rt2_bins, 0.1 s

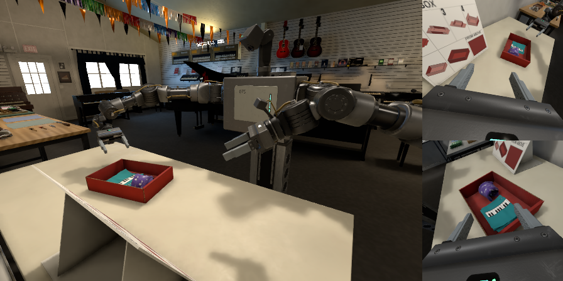R 570 -495 941, 14 87 -47, 99 -16 0, 90. L 536 129 1056, 47 -75 -47, -85 -53 0, 79. Base. Camera 980 424 1254, -74 -60 -30, -62 78 -2

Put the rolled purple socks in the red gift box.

1 128 128 128 128 128 128 45 128 128 128 128 128 128 72 128 128 128
